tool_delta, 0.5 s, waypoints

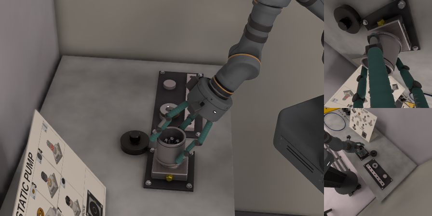R 46 938 1047, -57 82 -9, 81 58 12, 83. Camera 1880, 2 62 79, 100 -3 0

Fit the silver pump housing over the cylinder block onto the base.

R500511514500500500482
